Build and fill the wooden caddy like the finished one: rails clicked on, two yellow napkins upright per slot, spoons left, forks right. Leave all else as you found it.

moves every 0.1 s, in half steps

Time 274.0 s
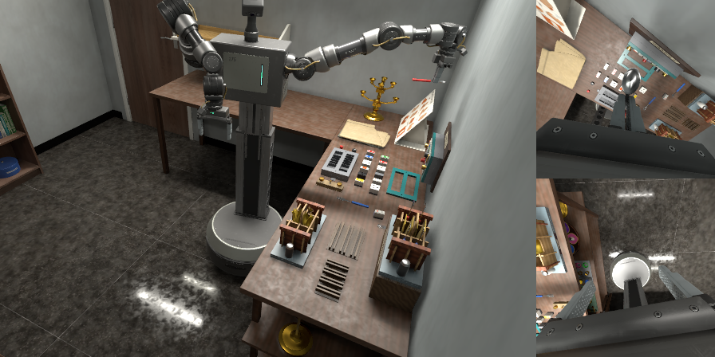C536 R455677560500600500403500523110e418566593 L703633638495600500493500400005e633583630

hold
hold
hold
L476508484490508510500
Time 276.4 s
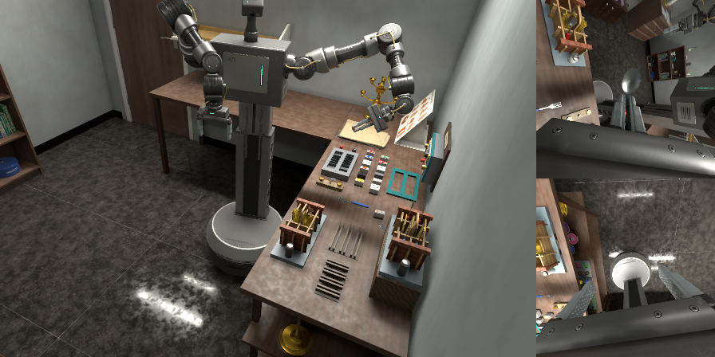C536 R455677560500600500403500523110e418566593 L597668570418557507459433562005e634586626

L398558431449528510500
L398556428447522511500
L397554424447516511500
L397550421449510513500
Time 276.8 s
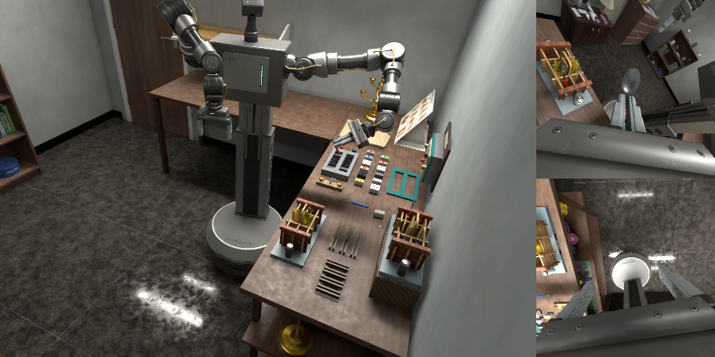C536 R455677560500600500403500523110e418566593 L576679555415552501475458587005e638603617

L397546418450504514500
L397542416452496516500
L397540413453490514500
L404536414459484515500
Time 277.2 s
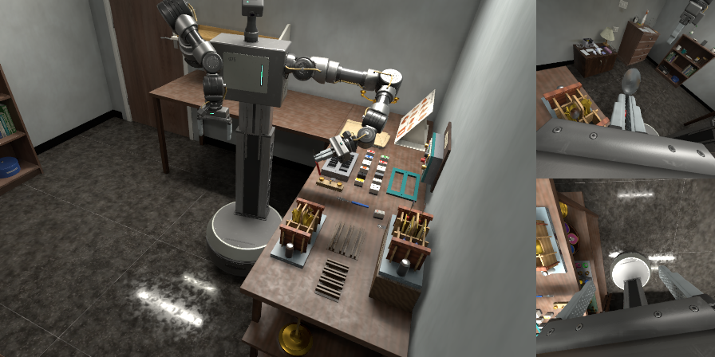C536 R455677560500600500403500523110e418566593 L556687538410541484476486596005e639628609

L416530420464480512500
L438524438476482509500
L456518457484486507500
L479510478491490503500
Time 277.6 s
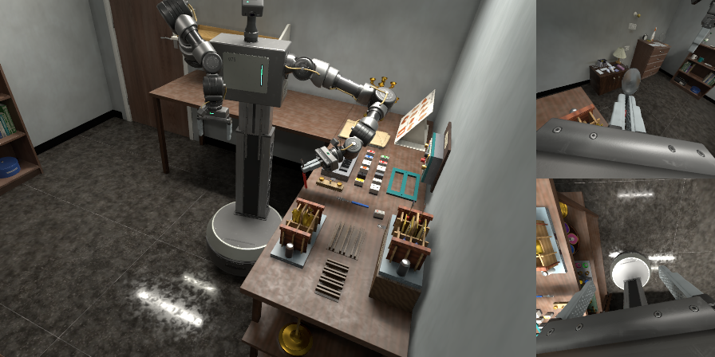C536 R455677560500600500403500523110e418566593 L544692527410531469467499594005e635647604

L493504493496496501500
hold
hold
hold
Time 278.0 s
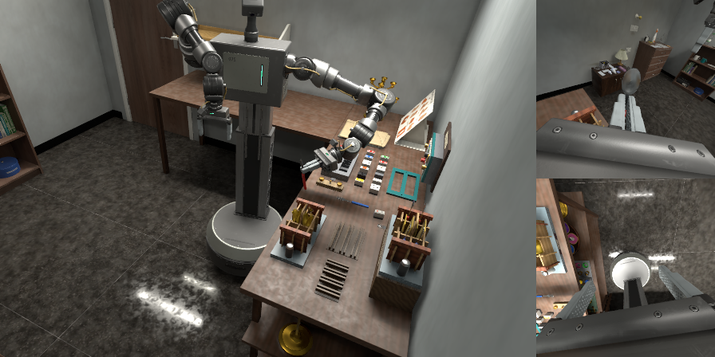C536 R455677560500600500403500523110e418566593 L544692527411531467466500594005e634648604

L499528499
L499554499
L500572500
L500568500500498500500
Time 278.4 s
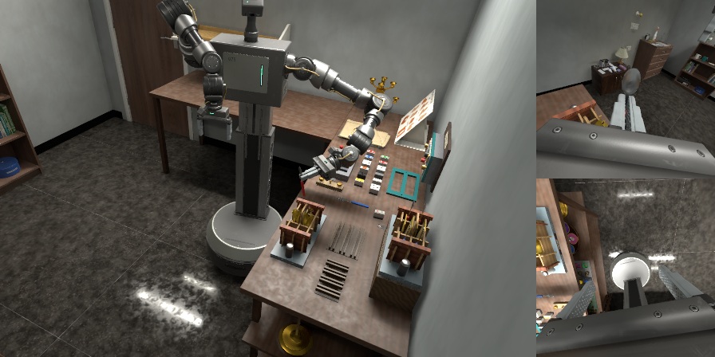C536 R455677560500600500403500523110e418566593 L544700526411531467466500594005e633654604

L499556501
L499540501
L500520500
hold
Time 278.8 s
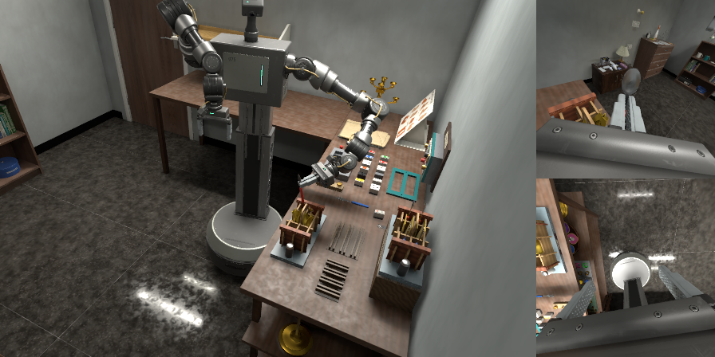C536 R455677560500600500403500523110e418566593 L544709526411530467465500594005e630659604

hold
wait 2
L506508500498510507500
L511520503497518514500
L513544502498516513500
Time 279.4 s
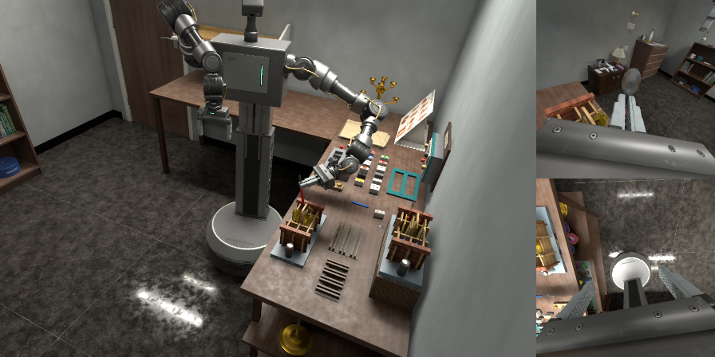C536 R455677560500600500403500523110e418566593 L545711527408526472471499596005e629662602

L510564502
L508576503
L507576504
L504564504
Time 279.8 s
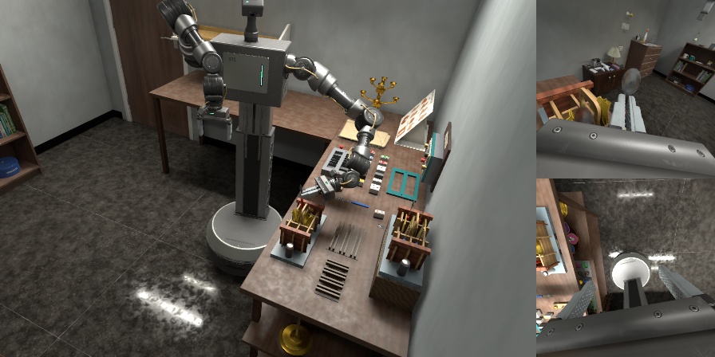C536 R455677560500600500403500523110e418566593 L547725527406524475474499597005e624670600

L503550503
L504538502
L503530500
L503516500
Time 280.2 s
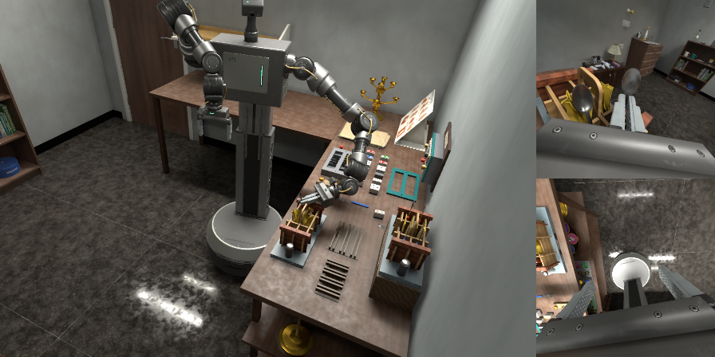C536 R455677560500600500403500523110e418566593 L548734528406524475474499597005e620674599

hold
L499500501
hold
hold
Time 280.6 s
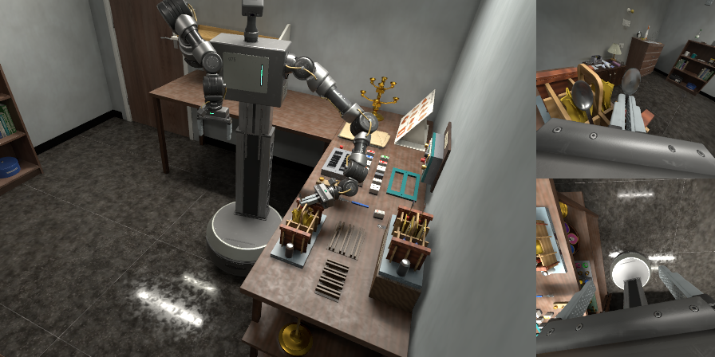C536 R455677560500600500403500523110e418566593 L548735528406524475474499596005e620675599

L500500500500500500510
hold
hold
hold
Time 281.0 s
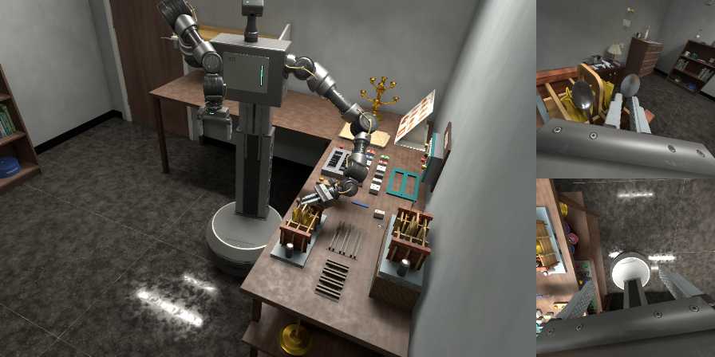C536 R455677560500600500403500523110e418566593 L548735528406524475474499596015e620675599

L511498503
L531494509
L541474511
L532438508
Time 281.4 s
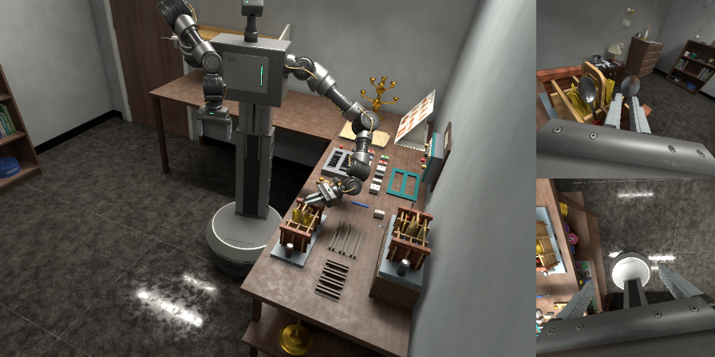C536 R455677560500600500403500523110e418566593 L553733529406524475474499596015e622672600

L518406505
L506388503
L500390503
L499398501
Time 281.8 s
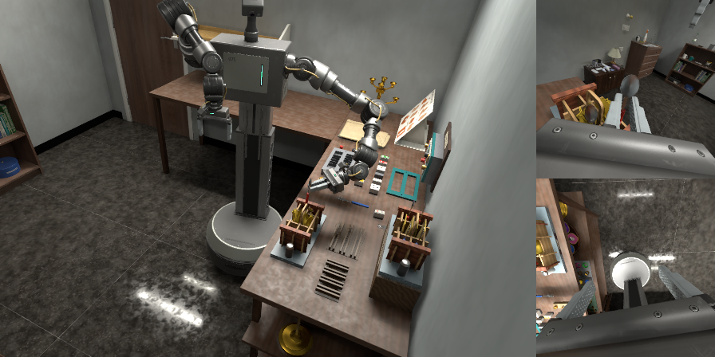C536 R455677560500600500403500523110e418566593 L555713530406524475474499596015e631659605

L500418500
L500440500
L500466500
hold
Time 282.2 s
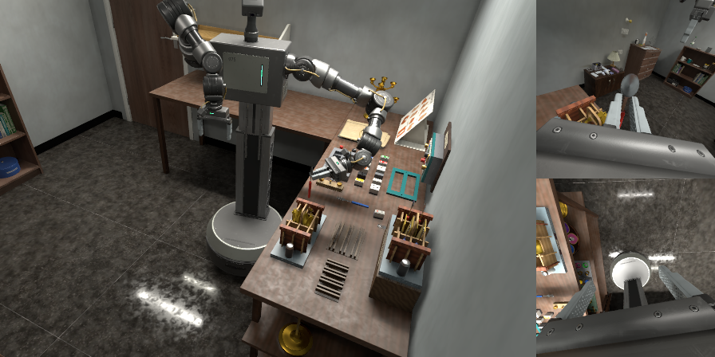C536 R455677560500600500403500523110e418566593 L555700530406524475474499596015e634651606

hold
hold
hold
hold
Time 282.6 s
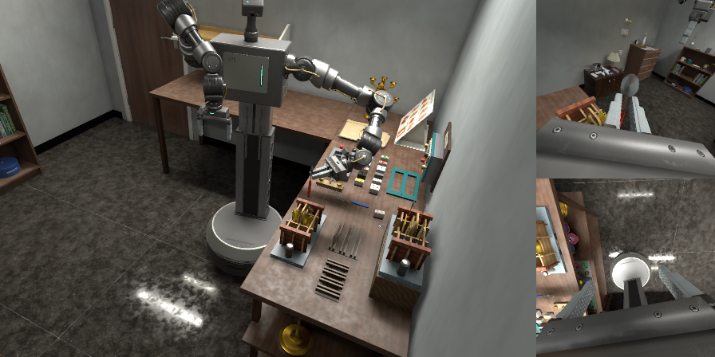C536 R455677560500600500403500523110e418566593 L555700529406524475474499596015e634651606

hold
L511478506497504497500
L525454512494510494500
L542422521492516488500
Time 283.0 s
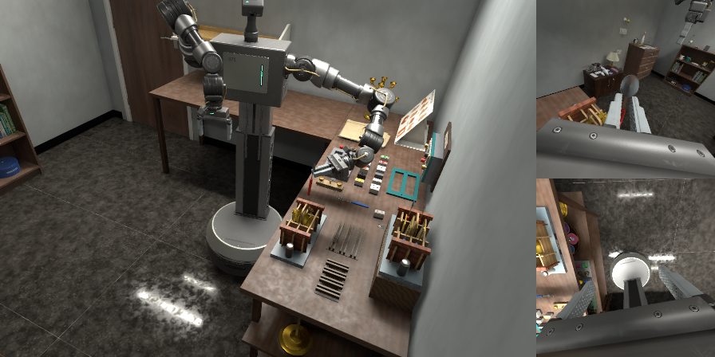C536 R455677560500600500403500523110e418566593 L558695530406525477477501597015e636647607

L550406529492520486500
L556394538493522484500
L553394544495522483500
L550392549496522482500e504368530
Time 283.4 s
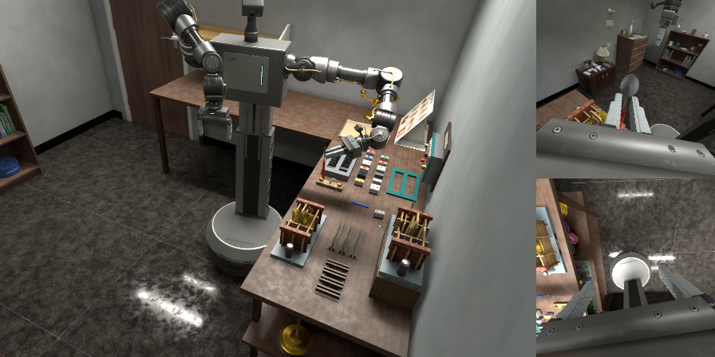C536 R455677560500600500403500523110e418566593 L568676537407535489491507599015e639622610

L545394553496520482500e494376534
L541396558499518482500
L538396563502518482500
L532398569505518482500
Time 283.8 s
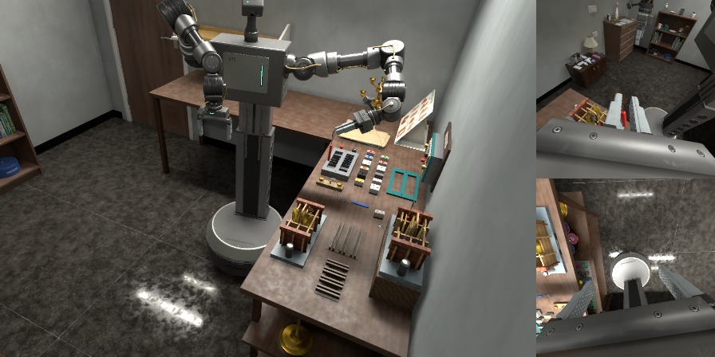C536 R455677560500600500403500523110e418566593 L577654549412547500505509600015e637597618

L527400571505516482500
L522406570505514482500
L517418567506512483500
L510438551505508487500
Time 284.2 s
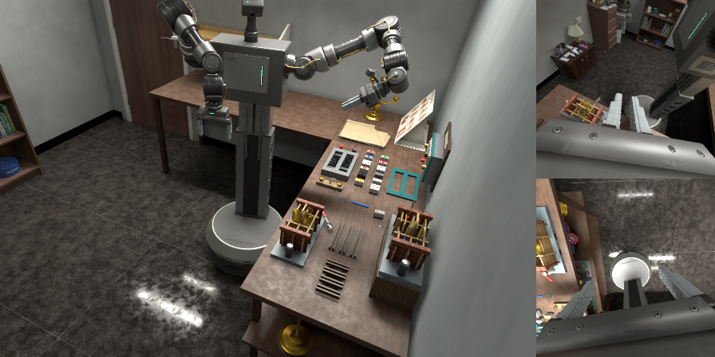C536 R455677560500600500403500523110e418566593 L582635563419558510515504599015e630577630

L506460536503504492500
L504482516
hold
L501500499501502501500
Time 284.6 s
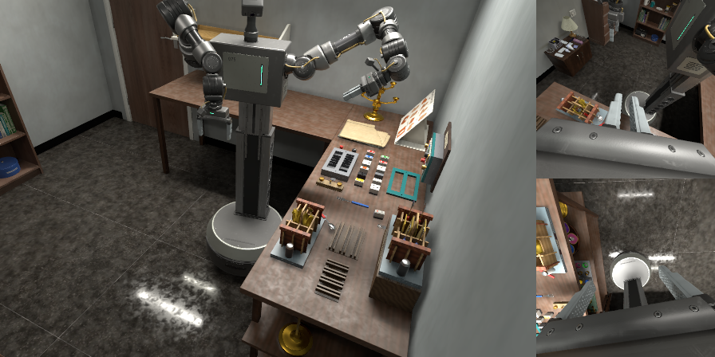C536 R455677560500600500403500523110e418566593 L583630567422561512517502599015e627572634

hold
hold
B502500504
B509500515
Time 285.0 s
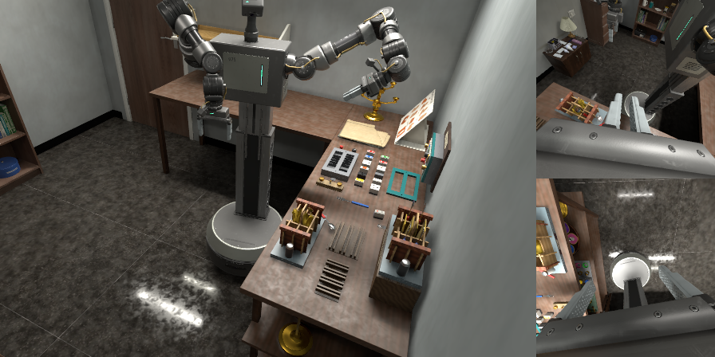C536 R455677560500600500403500522110e418566592 L583630567421560513517502598015e627572633

B519501532
R504502496 L504502496 B529501547
B536502556
L504504493 B541502562
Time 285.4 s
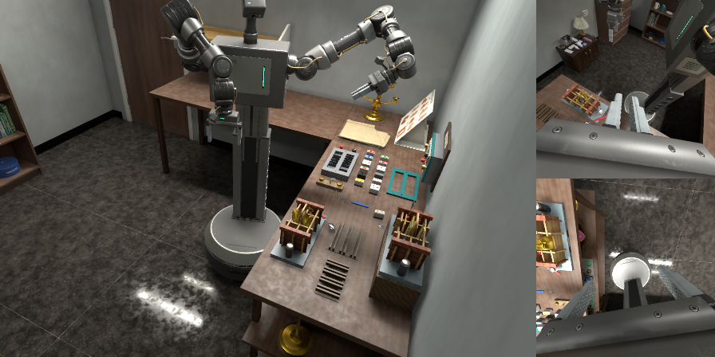C536 R468677546500600500400500509110e427566573 L594630571420560502504502600015e629572641

B543502568
B543502569
R500498503 B539502566
B533501556
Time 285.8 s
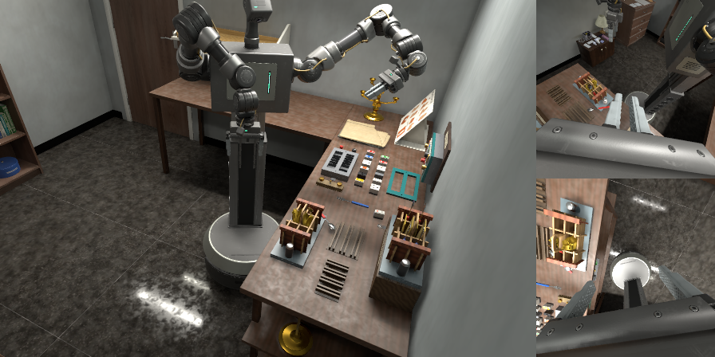C536 R490678527500600500400500490110e444566546 L609630575421560487485502599015e629572652

B525501542
L497498503 B515500526
R494498503 B505500513
L491496503 B500500509
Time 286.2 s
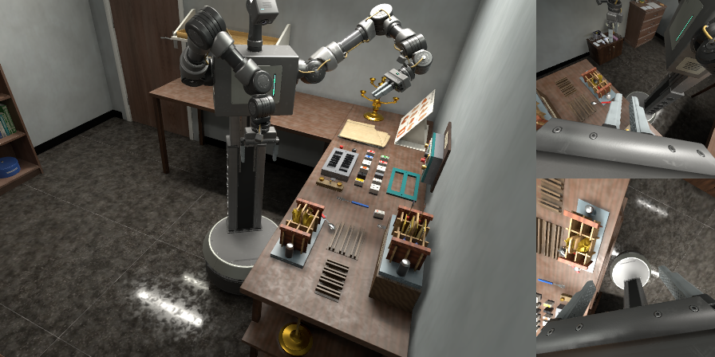C536 R501678520500600501402500482110e453566536 L615630577423560481477502597015e629572656

R491496505 B499500517
R498498504 L498498504 B500500528
B500500537
B500500546
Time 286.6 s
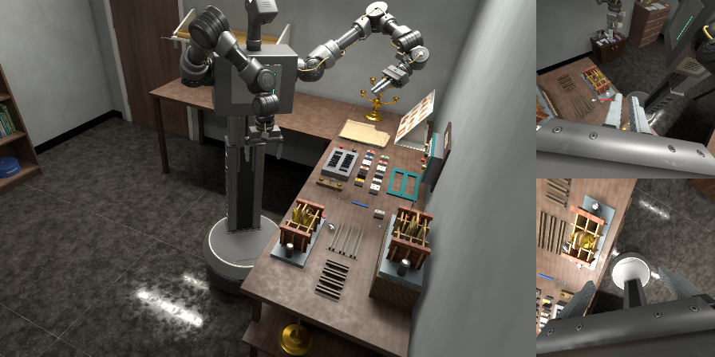C536 R507677522500600500403500476110e459566534 L617630586424561476471502596015e627572665

L504502502 B500500552
B500500560
R497498503 B500500565
L497498503 B499500572
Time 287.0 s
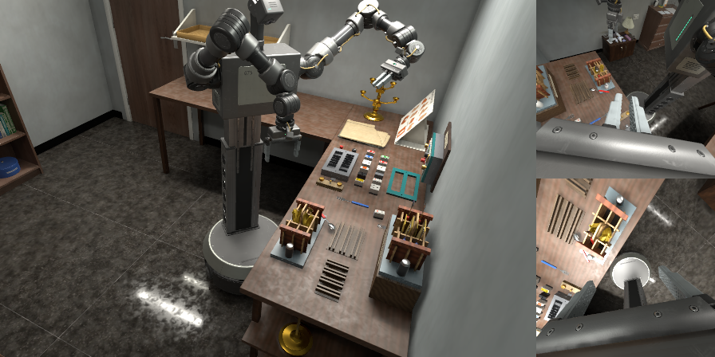C536 R525677526500600500408500460110e476566530 L624630608429560464456502590015e620572687

B500500577
R503500500 L501500501500498500500 B500500581
B500500585
L499500501 B499500587
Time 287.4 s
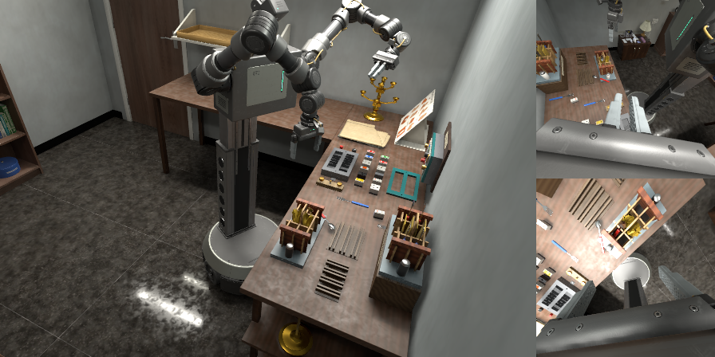C536 R549677537500600500419500441110e500566530 L627630639439560448436502577015e605572716

R497498503 B500500588
B500500587
B500500587
B499500585
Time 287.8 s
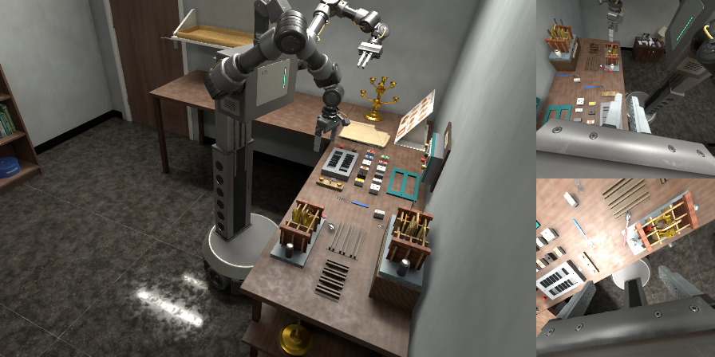C536 R571677555500600500436500423110e525566537 L621630673454560435419502559015e581572742

B500500582
B500500577
B500500573
B499500567
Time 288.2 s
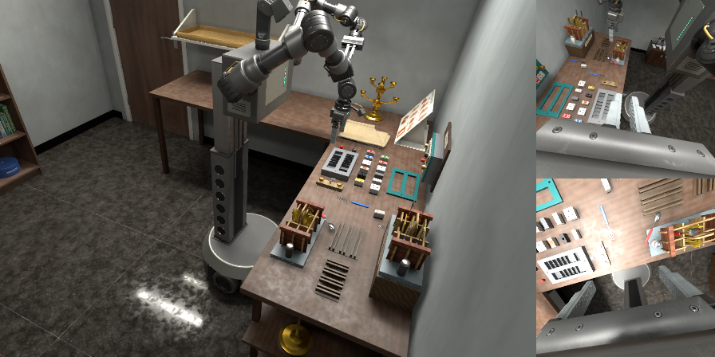C536 R586677576500600500455500411110e546566547 L609630702470560426408502539015e555572760

B499500560
L500498497 B500500552
R499500496 B500500544
L502500496 B500500535
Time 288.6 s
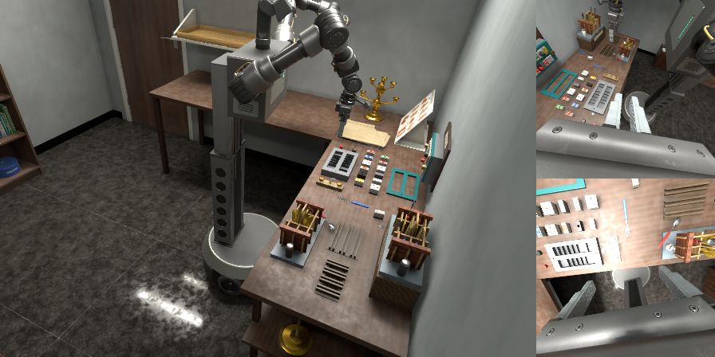C536 R594677592500600500470500405110e558566557 L597630720482560422403502525015e535572769

B500500527
B500500517
R499500496 L502500496500502500500
hold
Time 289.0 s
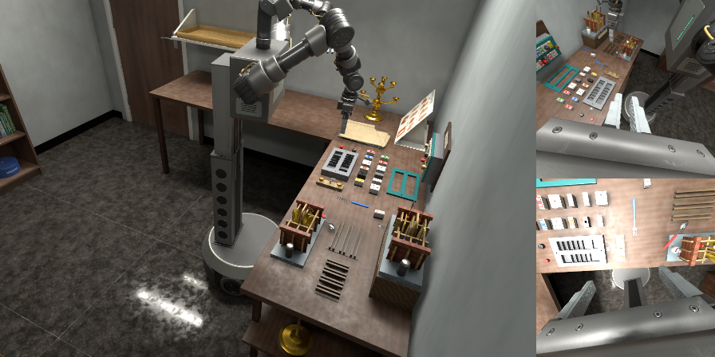C536 R596677597500600500475500403110e563566561 L592630725486560422402502519015e527572771

R500500497
hold
hold
R499500501
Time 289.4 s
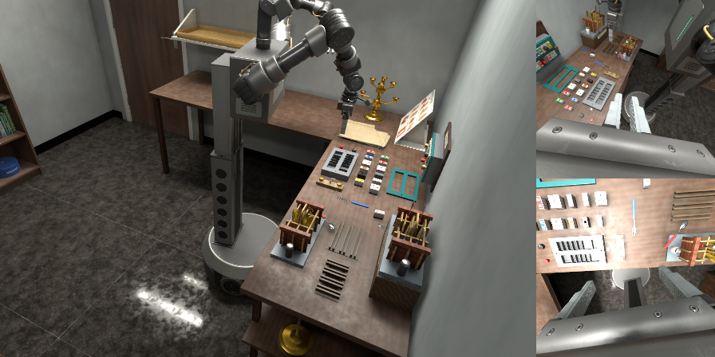C536 R596677597500600500475500403110e562566560 L593630725485560422402502520015e528572771

hold
hold
hold
hold
R500508500e500508500 L500508500e500508500
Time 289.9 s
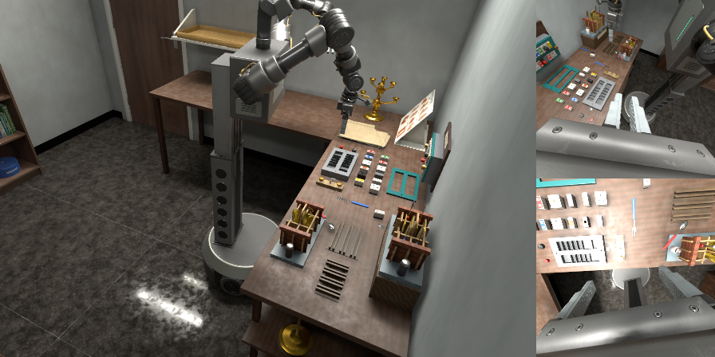C536 R596677597500600500475500403110e562566560 L593630725485560422402502520015e528572771

R500524500e500524500 L500524500e500524500
R500542500e500540500 L500542500e500540500
R500552500e503550500 L500552500e501548501
R500554500e506552500 L500554500e501548501
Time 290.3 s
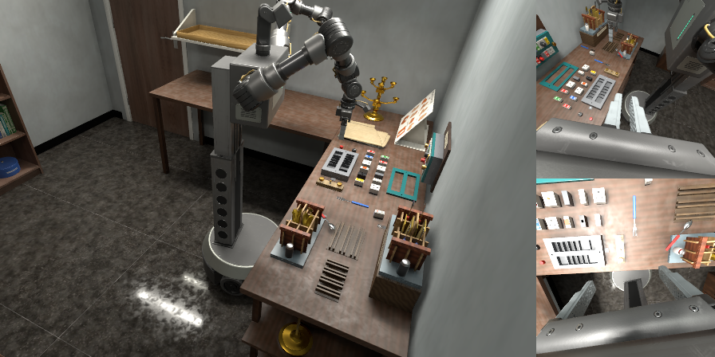C536 R596686597500600500475500403110e563573561 L592639725485560422402502520015e528579771

R500550500e503548500 L500550500e501546501
R499546499e500546500 L499546499e500544500
R499536499e496540498 L499536499e499542499
R499520499e493526498 L499520499e496532498
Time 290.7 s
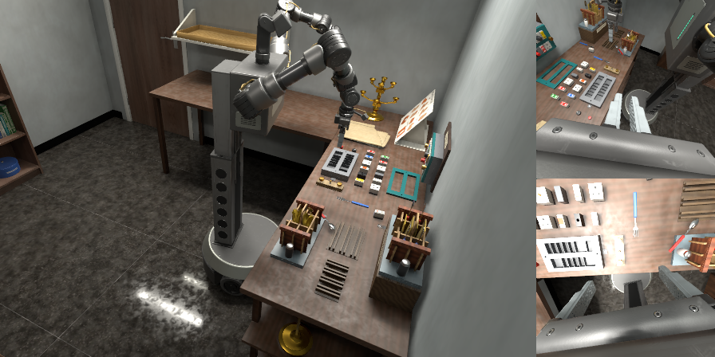C536 R596695597500600500475500403110e563582561 L592648725485560422402502520015e528588771

hold
hold
R500500500
hold
hold
